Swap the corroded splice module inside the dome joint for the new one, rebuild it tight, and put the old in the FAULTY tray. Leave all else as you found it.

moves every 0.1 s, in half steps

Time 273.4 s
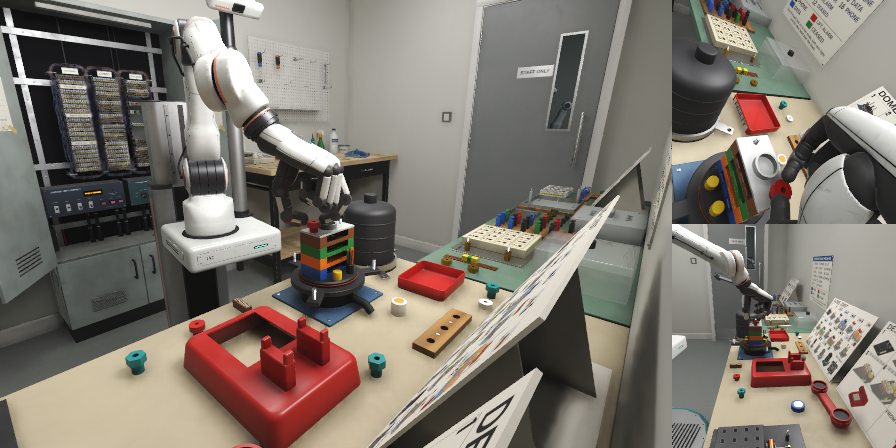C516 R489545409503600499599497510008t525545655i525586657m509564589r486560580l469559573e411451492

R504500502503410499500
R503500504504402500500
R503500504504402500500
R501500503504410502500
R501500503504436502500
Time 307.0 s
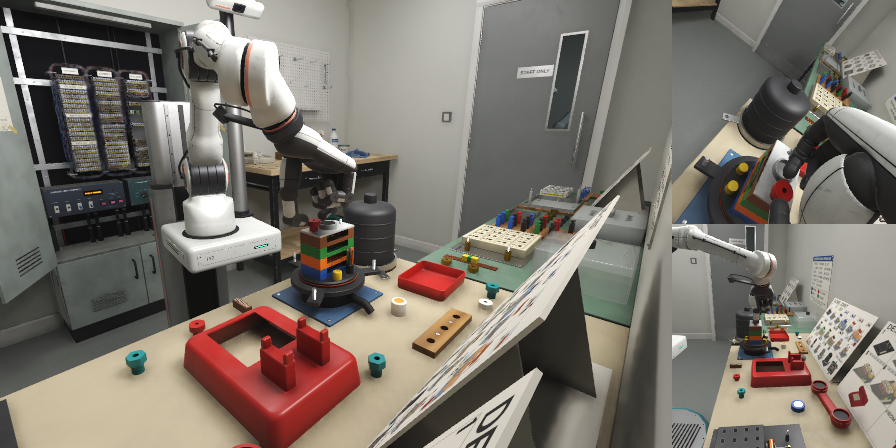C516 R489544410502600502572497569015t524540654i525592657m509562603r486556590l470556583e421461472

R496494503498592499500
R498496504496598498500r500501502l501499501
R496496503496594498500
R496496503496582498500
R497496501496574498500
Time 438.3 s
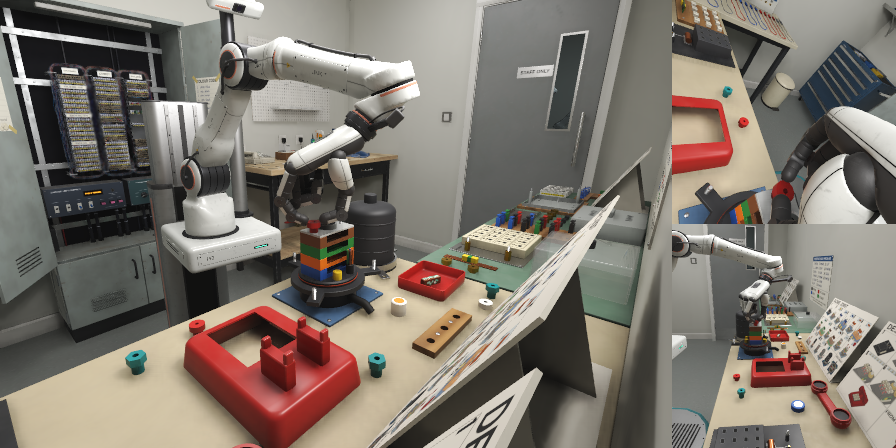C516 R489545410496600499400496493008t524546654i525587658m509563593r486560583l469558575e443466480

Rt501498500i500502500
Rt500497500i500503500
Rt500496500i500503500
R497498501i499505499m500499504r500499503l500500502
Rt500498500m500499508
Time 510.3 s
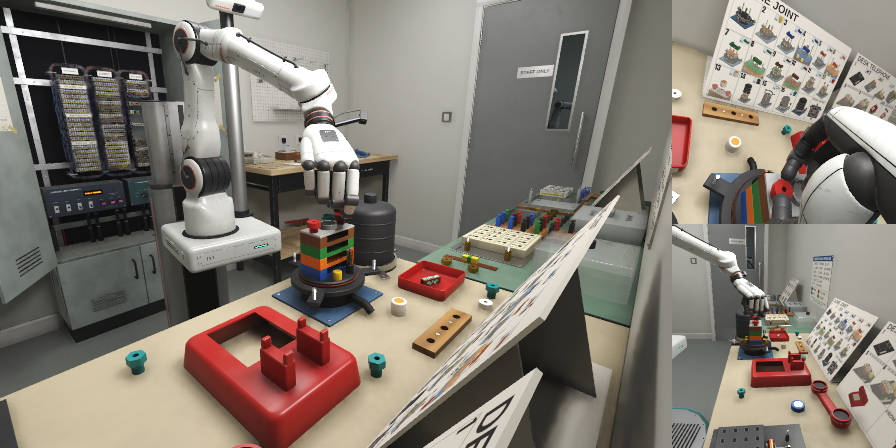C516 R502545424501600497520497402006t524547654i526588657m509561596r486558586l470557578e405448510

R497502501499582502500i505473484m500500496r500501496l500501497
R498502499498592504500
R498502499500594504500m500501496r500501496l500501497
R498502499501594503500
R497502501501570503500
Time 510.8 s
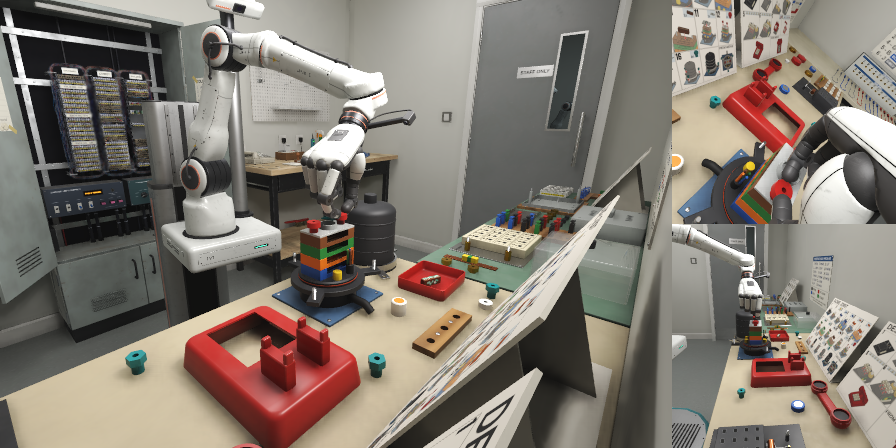C516 R502545425499600497441497419007t523546654i525587657m509562591r486559581l469559573e426453500

R497502501501534503500t505526486m500502498r499502498l500501499
hold
hold
R496502500500542500500
R496500500500584500500
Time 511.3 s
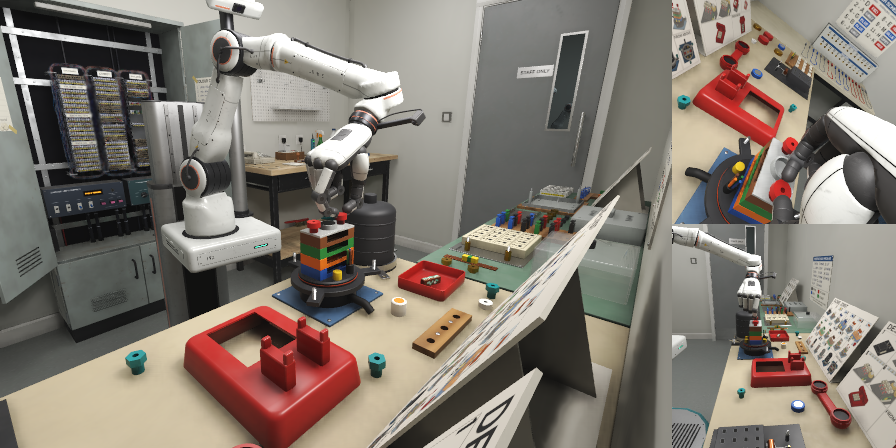C516 R502544425498600497421497439008t521546655i525586656m509564589r486560580l469560573e434456497

R499502497501600503500
R499504497502596501500t508527485i505476485r500501499
R499504497502568501500
R499504497502530501500
hold
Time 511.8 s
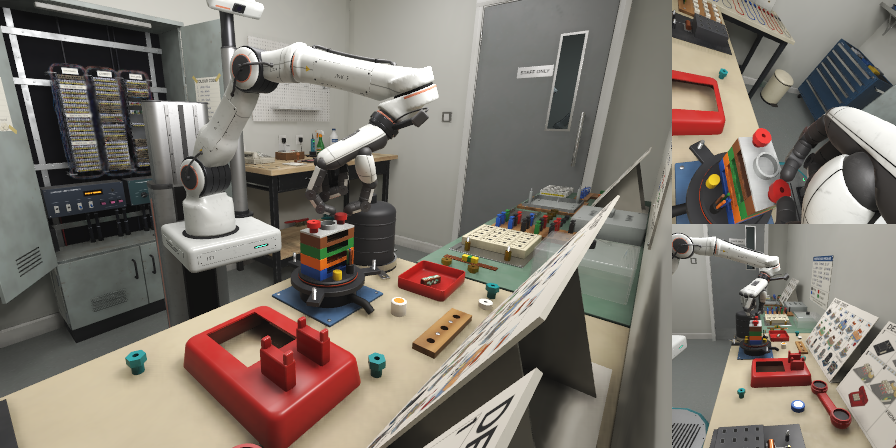C516 R502545425496600499400496492007t518547654i527586656m509564589r486561579l469560573e449468485

hold
R498502495t508518491i501483491
R498500495500494500500t502504498i500496498
R497498496500462500500t500499500i500501500
R496498498501426498500t500498500
R496496498501408498500t500497500i501502500
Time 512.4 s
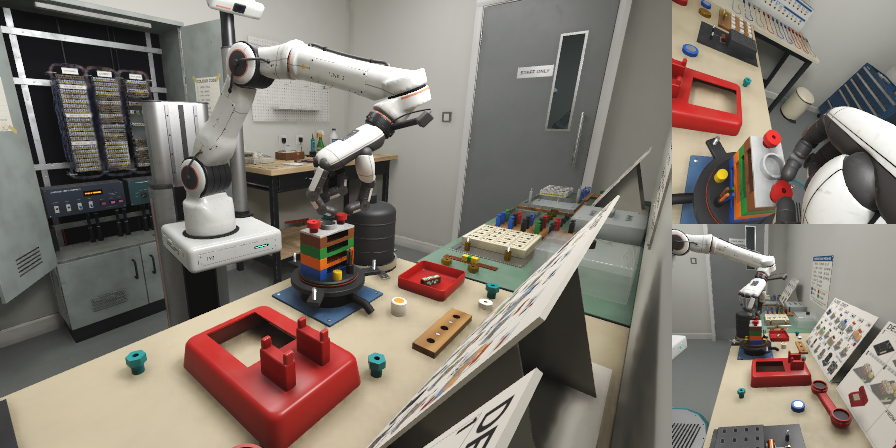C516 R502545424496600499407496464008t518546654i526587656m509564589r486561579l469560573e444463490

R495496502501402498500t500497500i501503500
R496496503501402498500t502495500i500505500m500499504r500499502l500499502
R496496503499402497500t504497500i499504500m500498509r501495505l501497507
R496498503499402497500t505498500i498502500m500497511r500497509l501498505
R496498503499404497500m500499510r500499505l501498507
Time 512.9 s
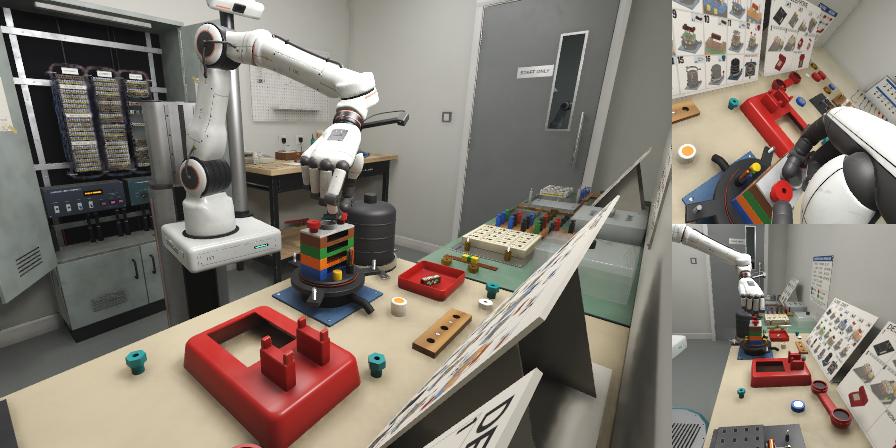C516 R502545424498600498472497404015t522541654i526592657m509561597r486557585l469557578e420451503

R496498500500412496500m500500507r500500504l501499506
R495498502500420496500t501500500i499500500r500500503l501498504
R497500501500434496500t501505500i500496500m500501503r500500506l501499503
R497498501498462495500i500495500
R496498498
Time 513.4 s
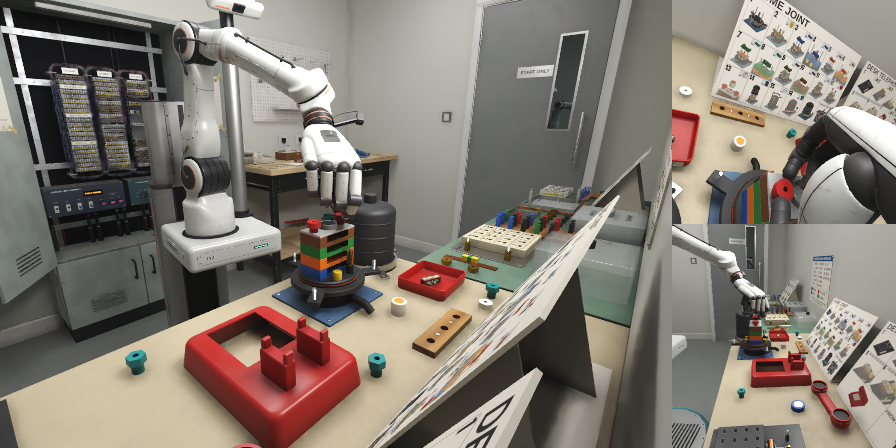C516 R502545424500600497536497407010t524544654i525590657m509562605r486557592l470555584e404448510

Rt500502501i500499500
R497500501500502500500i500500499
Rt500498500i500498499
R499500502500512500500t501500498i501495498m500500498r500500499l500500499
R498500499500542500500t501501498m500500497r500500498l500501498
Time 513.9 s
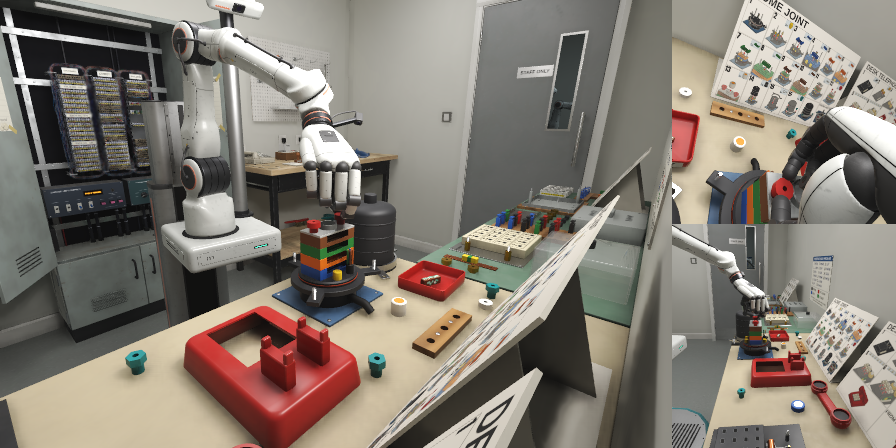C516 R502545424501600497534497406009t524545655i525589656m509562605r486557593l470555584e404448510

R498498499500572500500i501495499m500500497r500500497
R499500502499586502500m500500498l501501498
R499502502498582504500t500502500
R499502502498552504500m500500499
R499502502501518503500t500504499i500496499m500500499l500500499
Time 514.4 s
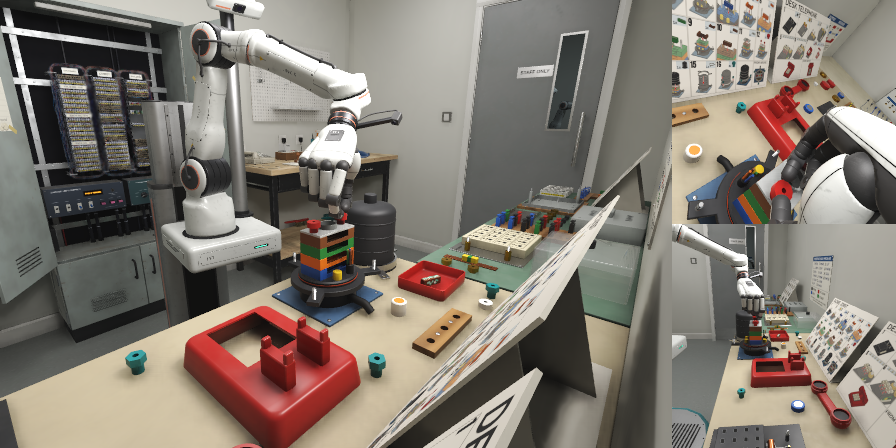C516 R502545424500600496469496405008t524545654i526587656m509562602r486557590l470556582e419451504

Rt501505499i500495498r499501499
Ri500494498m500500498l500500499
R497502501500506500500t501506498r500501498
R497502501500540500500i501493497l501500499
R497502501501576503500t502507498i502492497m500500499
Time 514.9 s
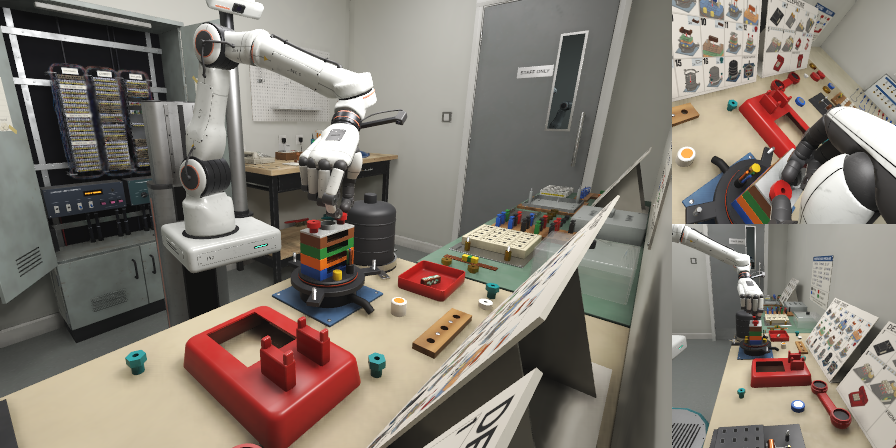C516 R502544424499600497456497410008t523545654i525586656m509562599r486558588l470556580e423452502

R500504500501592503500
R503504499501596503500t503509497i501492497m500500499l500500499
R500504500501570503500t503510496i501491496r499500499
R500504500502530501500
Rt504512495i502490495m500500499r500500499l500500499
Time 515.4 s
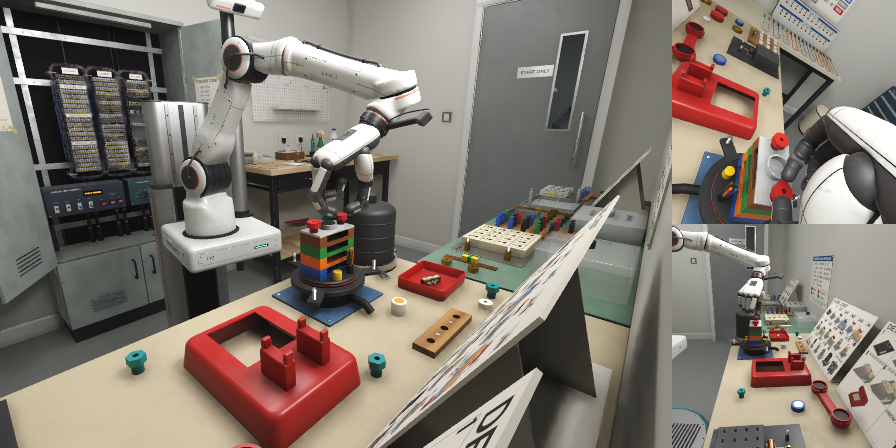C516 R502544424497600498410496456007t523545655i525586656m509562598r486558587l470557579e441461492

hold
Ri501490496m500500499r500501499
Rt501505498i500495498
Rt500499500i499500500m500500501r500500501l500500501
Ri500501500m500500501
Rt500498500i500502500
Rt500497500i500503500
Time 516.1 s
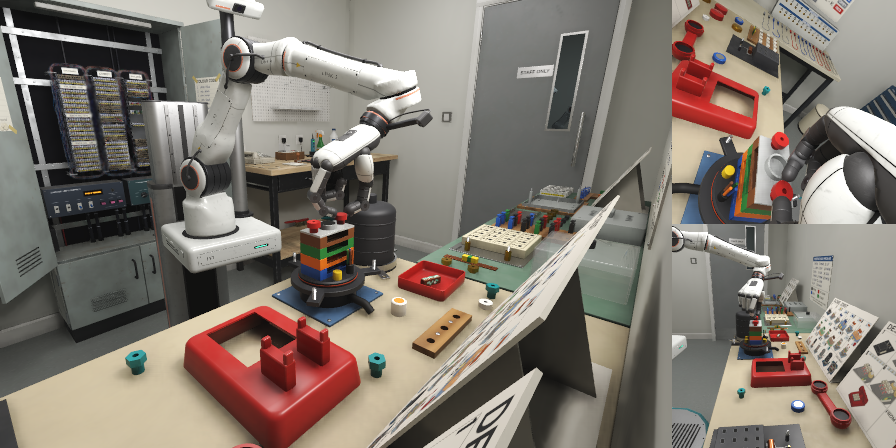C516 R502545424497600498410497456009t523544654i525587656m509562598r486558588l469557580e442461491

Rt500495500i500504500
Ri499506500m500500503r500499502l501500502
Rt501498500m500500505r500500503
Ri499502500m500500505r500500503l501500502
Rt501500500m500500504r500500503l500500502
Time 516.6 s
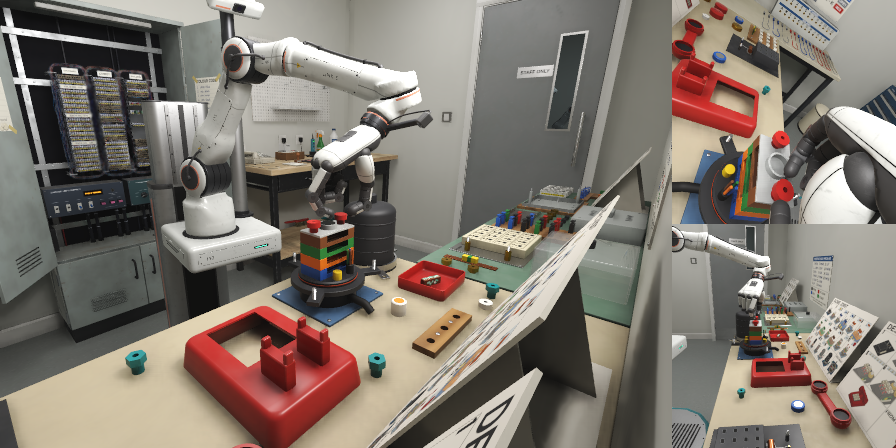C516 R502545425497600499410497456017t523540654i524594656m509562603r486558590l470556582e442461491

R496486500r500500503l500500502
R496472500
R502464496500498500500r500500502l501499501
R507468492500492500500l501499501
R519484481500480500500
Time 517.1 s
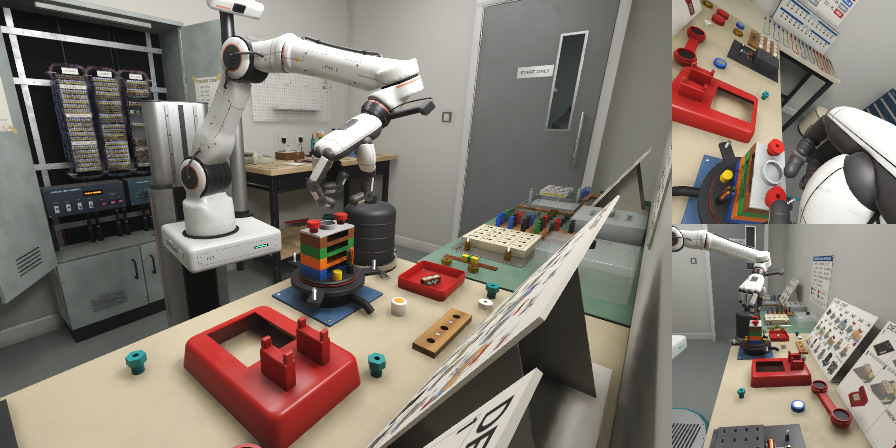C516 R503539424497600499412497453017t524540654i524593656m509562605r486558594l470556584e441461492

R535502469501466498500
R544520460501454498500
R549526456502446496500
R548530458502448496500
R547532460500454496500
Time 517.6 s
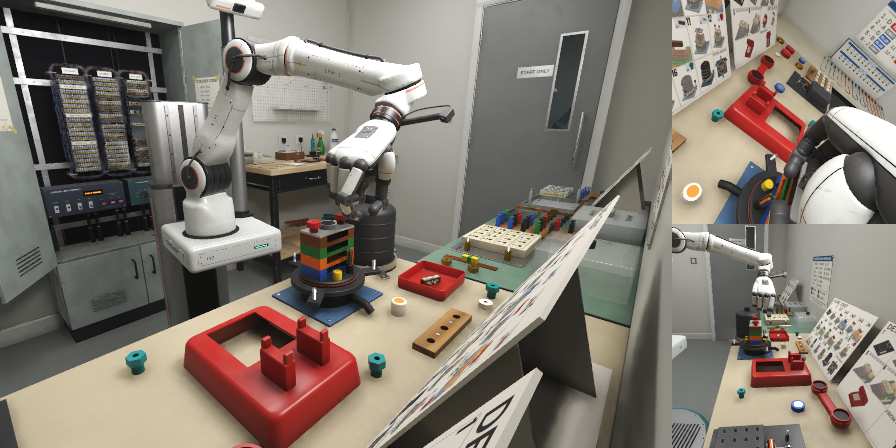C516 R515544413497600500438498422017t524540654i524593656m509562605r486557594l470555584e443462490

R534524471498468495500
R512508486
hold
hold
R497498501
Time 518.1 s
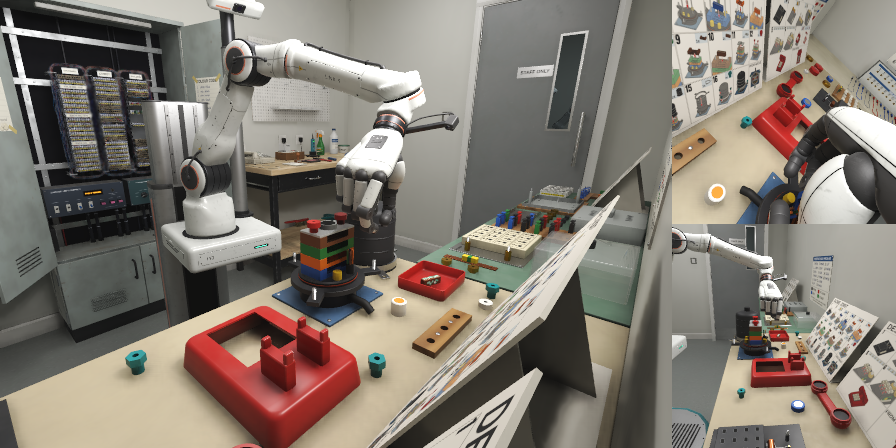C516 R520547409499600499449499414017t524540654i524593656m509562605r486557594l470555584e444463489

Rt501498503i500503504m499500503
Rt501488514i498517516m498503522
Rt500470522i503537522m497527555
Rt498455518i504545515m498560566
Rt498460507i507531505m500573547
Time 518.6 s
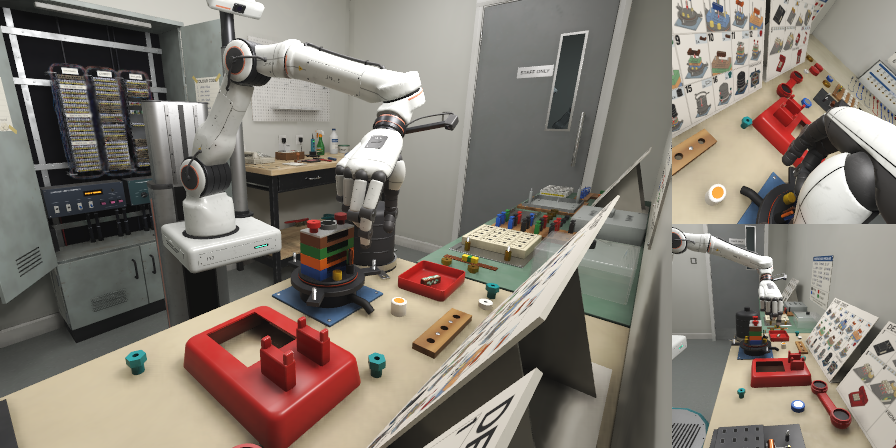C516 R520547409499600499449499414078t524510677i526632679m506586661r486557594l470555584e443463490

Rt498476499i508516499m502560518
Rt499490498i506506499m503533502
Rt499496499
hold
hold
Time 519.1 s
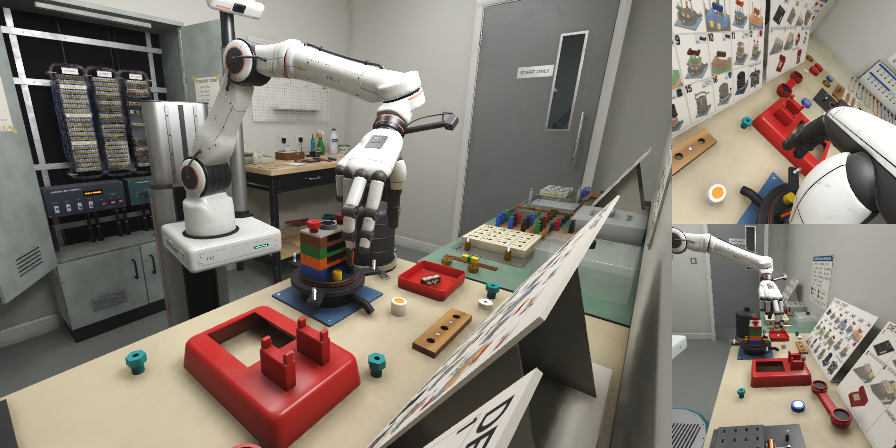C516 R520547409499600499449499414136t522485675i534648677m509649678r486557594l470555584e443463490

hold
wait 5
R498502499500498500500t500505501i500496501m500499500
R499506497t500511501i500491501m500494500
R502508496500498500500t500515501i500486501m500489500
R502508496500498500500t500513500i500488500m500488500
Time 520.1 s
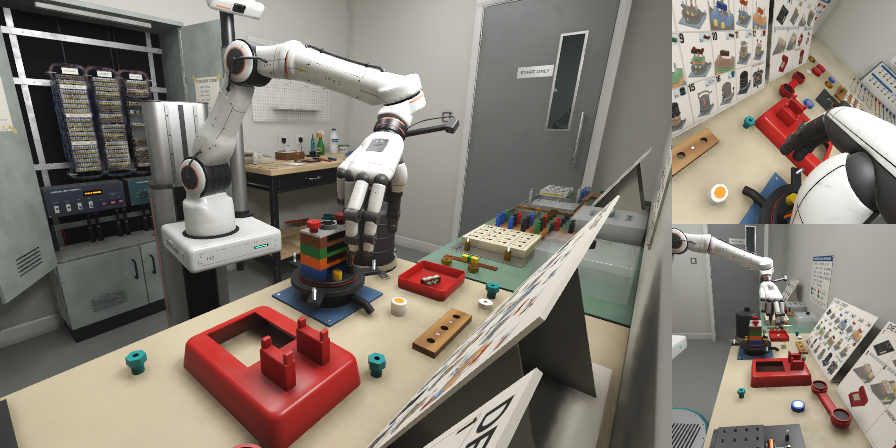C516 R521549409499600499450499413119t522498677i533636678m509640678r486557594l470555584e444463489

R502510496500496500500t499512500i500490500m500488500
R502510496t499513500i500490500m500488500
R502512496501496498500t500515500i500489500m500488500
R503512495501496498500t500513500i500490500m500488500
R503514495500496500500t500510500i500490500m500488500
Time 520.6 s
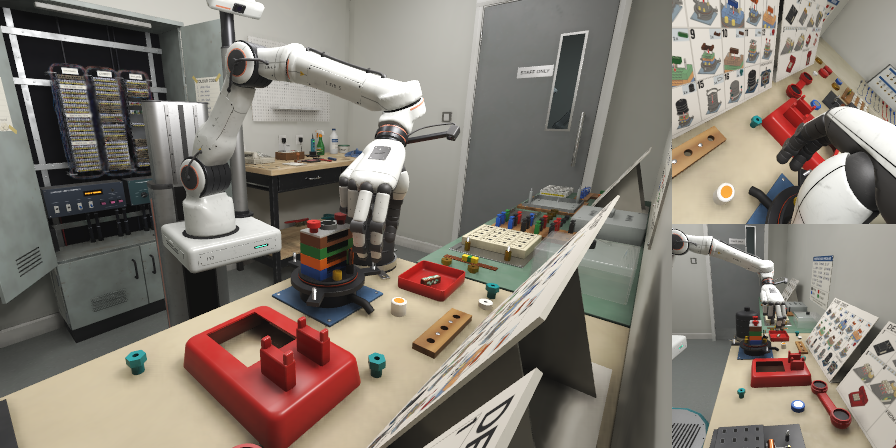C516 R522552407499600500453499412081t521518677i533620678m509621678r486557594l470555584e445464488

R505514496500494500500t500509500i500489500m500488500
R505516496498492499500t500509500i500489500m500488500
R504516493499492497500t500508500i500488500m500488500
R506518494501492498500t500508500i500488500m500488500
R506518494500492500500t500508500i500494500m500495500
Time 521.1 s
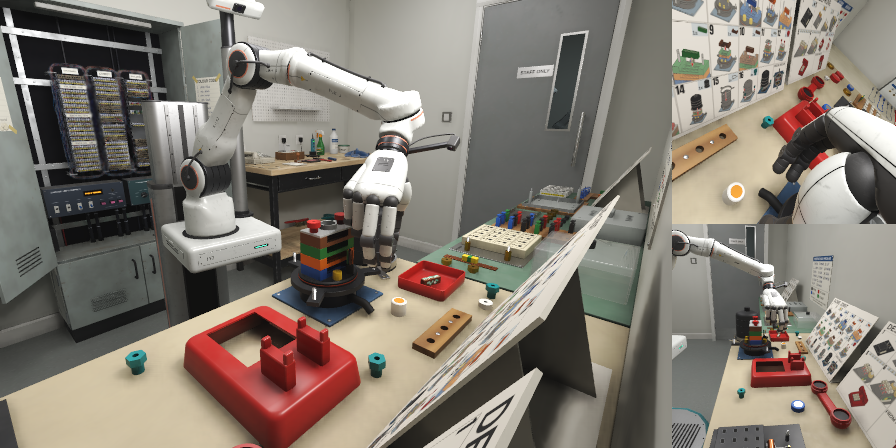C516 R524557406499600500460500408050t521530677i533601678m509602678r486557594l470555584e446465487

R507522492500490500500t500502500i500495500m500494500
R507522492501490498500t500503500
R507522492501490498500t500502499i500496499m500497499r500500499
R507520492498490499500t501510498i500494498m500495498r500500496l500501497
R507520492498492499500t500501500i500499500m500499500r499500500l500500501
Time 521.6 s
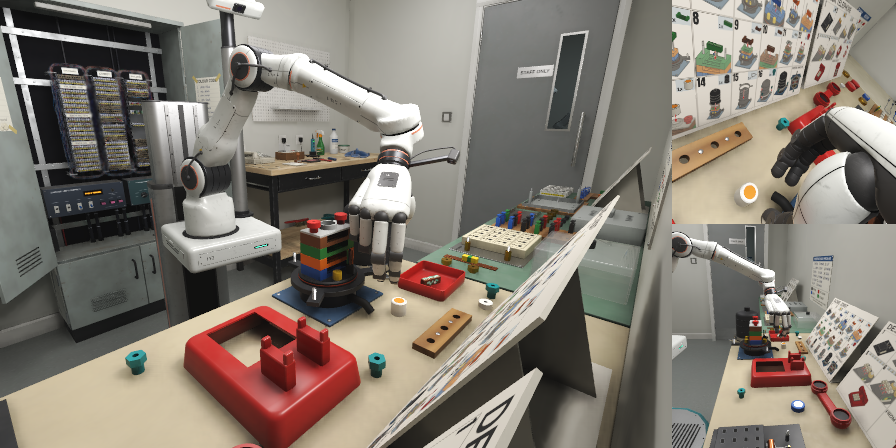C516 R527564404499600500469500405036t522538675i533595677m509596677r486557592l470556583e447466486

R506520494501492498500i500502501m500501501l500500501
R504518493501492498500r500500502
R504516493498494499500
R506514494498494499500
R505514496501494498500
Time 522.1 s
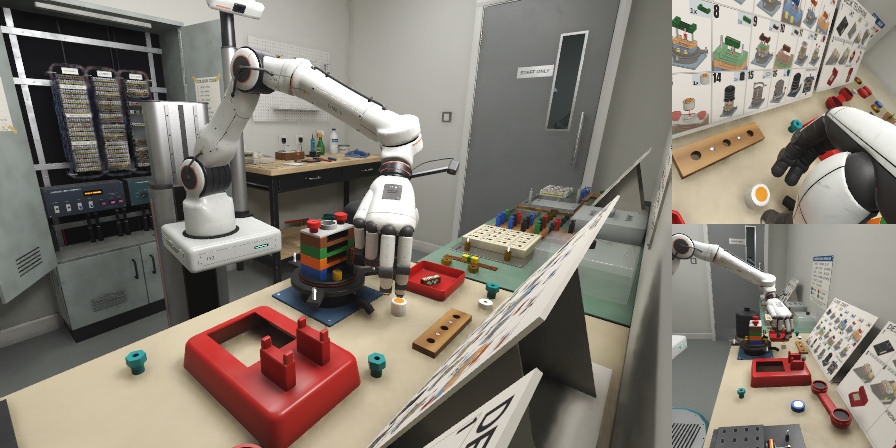C516 R529569402499600500475500403041t521535676i533598678m509598678r486557594l470556585e449468484

R503514495501496498500
R503514495
R502512496500498500500
R502508496500496500500
R501504498
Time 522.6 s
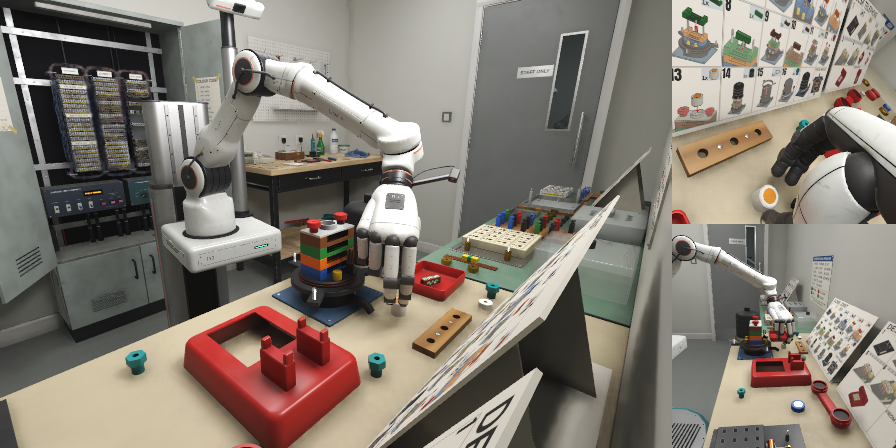C516 R530573400499600501478501402041t521535677i533598678m509598678r486557594l470556585e450470483

hold
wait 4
R498498499
hold
hold
hold
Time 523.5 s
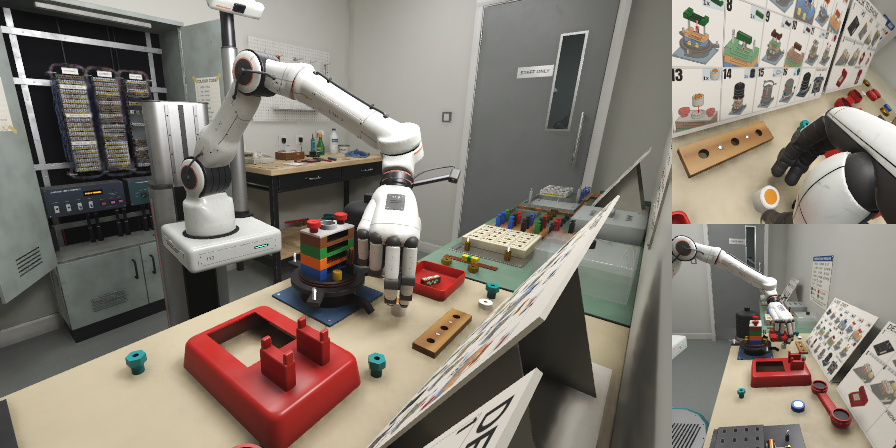C516 R530573400500600501478500402041t521535677i533598678m509598678r486557594l470556585e450470483

R499512502
R499526502498500499500
R499532502
R497524501t500503500i500496500m500497500
R497512501t500505500i500494500m500495500
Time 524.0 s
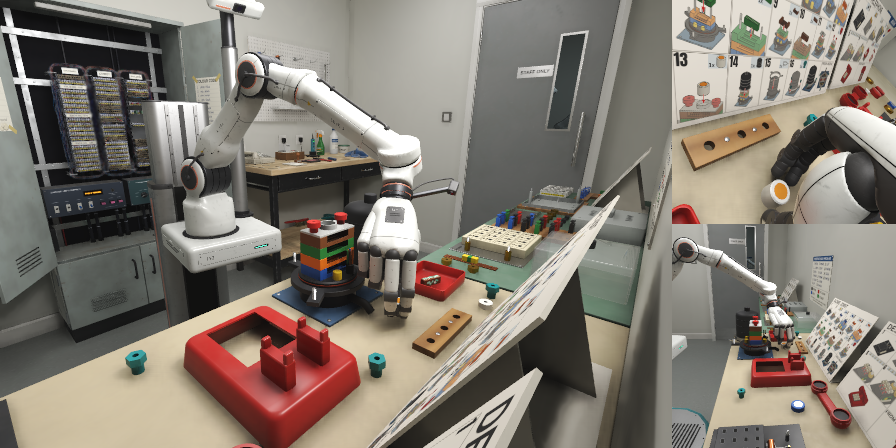C516 R531580401500600500478500402038t521536677i533596678m509597678r486557594l470556585e452471482

Rt500505500i500494500m500495500
Rt500504500i500494500m500495500
Rt500504500i500494500m500495500
Rt500504500i500494500m500495500
Rt500504500i500493500m500494500
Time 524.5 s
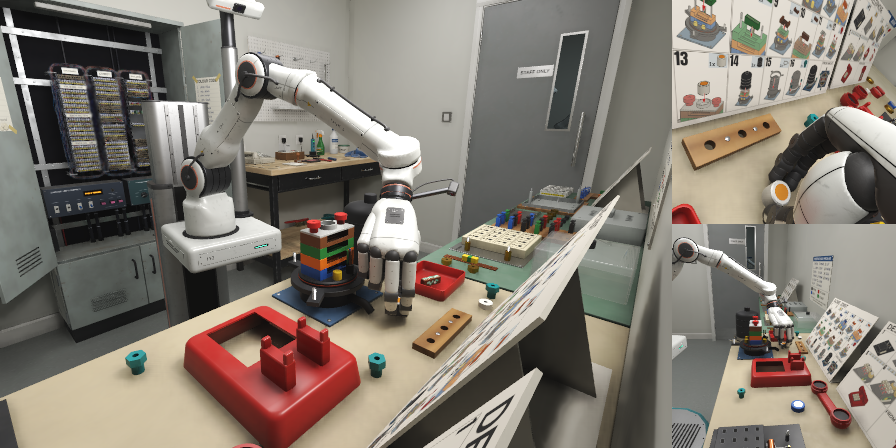C516 R531580401500600500478500402025t521542677i534587679m509588678r486557594l470556585e452472482

Rt500499500i500499499m500494500
Rm500494500
Rt501506499i499495499m500499499
Rt501513497i499492499m500498498r500500497l501500497
Rm500499498r500500496l501501496
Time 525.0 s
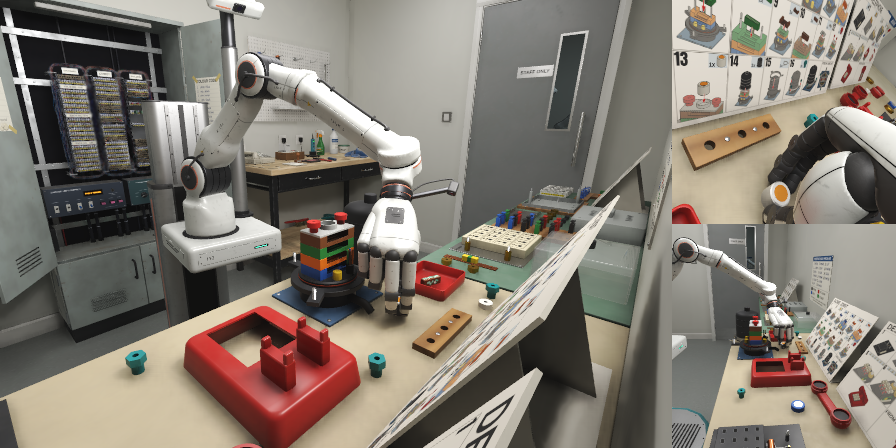C516 R531579401500600500478500402022t521542677i534585679m509586678r486557592l470556583e452472482

R498498499t501513497i499493498m500496498r500500496
R498492499i499492497r500500496l501501496
R497486501r500500496
R497480501t502513497r500500496l501501497
R497478501t503513497i498492498r500501496l500501497
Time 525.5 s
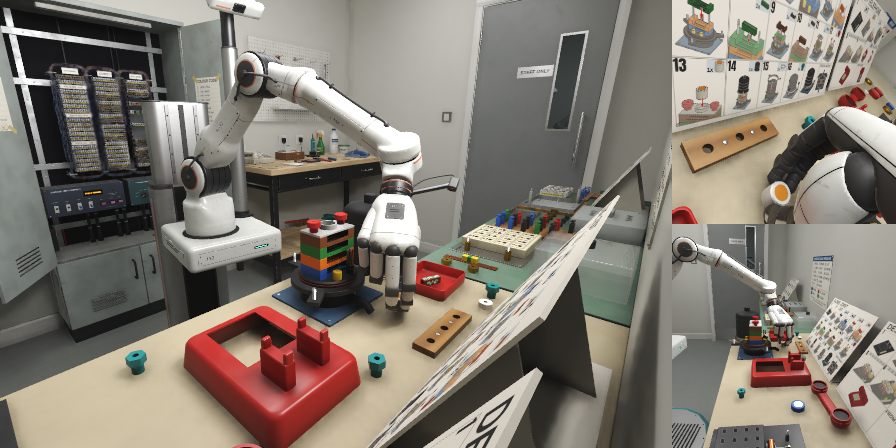C516 R531577401500600500478500402021t520543677i534585678m509586678r486557586l470557578e451471482

R498484499m499495498r499501496l500501497
Rt503514497r499501496l500501497
Ri498491497r499501496l500501497
R497498501i498490497l500501497
R497494501t503514496r500502498
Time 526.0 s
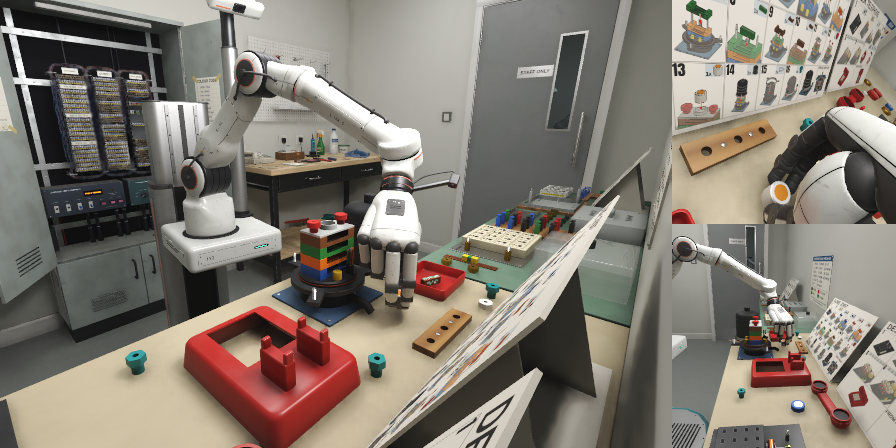C516 R531575400500600500478500402021t521543677i534585679m508585678r486559580l469559573e451470483

R497478501500496500500
R496458500500490500500t503515496r500502499
R492438502501482498500i498489496
R485426506501474498500m500495498
R476414510498462499500t503516496
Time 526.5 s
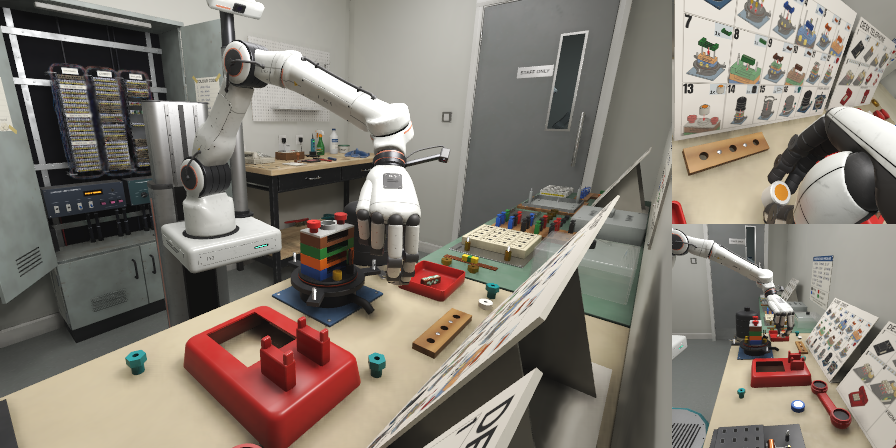C516 R529561401500600500495500400021t521543677i534585679m509585678r486561580l469559572e444464486

R465408515498452499500
R450408521499446497500
R441416525500444496500
R437432527500448496500
R437444527501452498500
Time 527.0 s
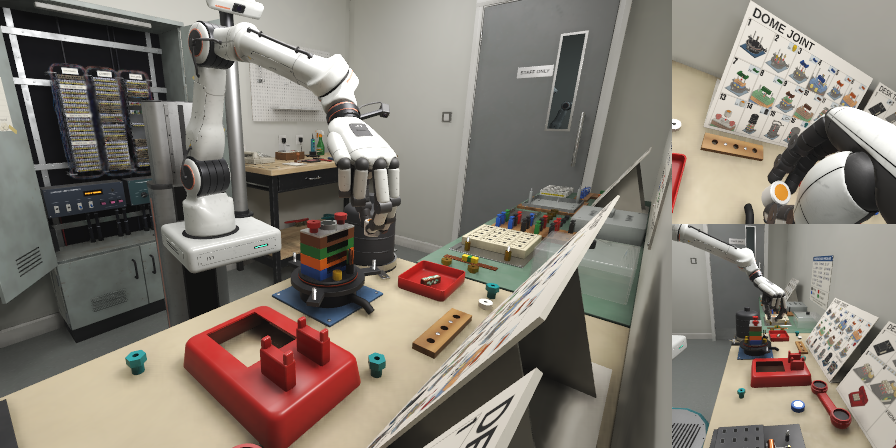C516 R515540408502600498543497410021t521543677i534585679m509585678r486561580l469559572e419451498

R436454529501456498500
R434460530502460496500
R431468531504464497500
R437486527503472499500
R446502523503480499500
